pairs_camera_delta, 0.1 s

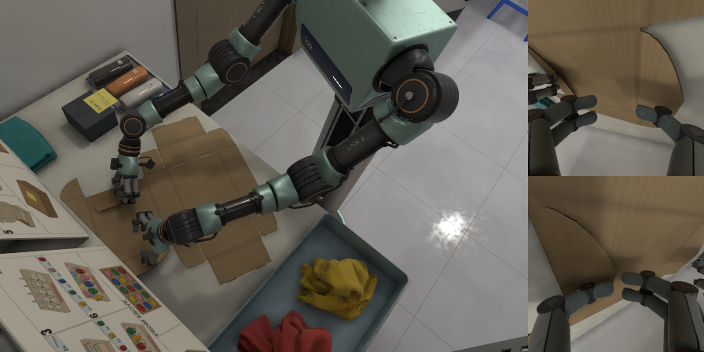R -417 74 1136, -23 93 27, 67 35 -65, 9, tips 0 -11 127, 12 15 130, -12 14 130. L -336 177 1046, -67 26 69, 20 97 -17, 47, tips 0 33 130, 12 -31 131, -12 -31 131. Base. Camera 1080, 12 -50 -86

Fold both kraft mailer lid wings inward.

R: position x=+1 y=+2 z=+8 rotation rx=-0.1 ry=+0.5 rz=-0.4 grip=+15 thumb thumb_x=+0 thumb_y=-14 thumb_z=+6 index index_x=+0 index_y=+1 index_z=+1 middle middle_x=+0 middle_y=+1 middle_z=+1 | L: position x=+5 y=+38 z=-14 rotation rx=-4.3 ry=+0.3 rz=-4.3 grip=-1 thumb thumb_x=+0 thumb_y=-1 thumb_z=+0 index index_x=+0 index_y=-1 index_z=+0 middle middle_x=+0 middle_y=+0 middle_z=+0 | base forward=+0 left=+0 turn_left=+0.0
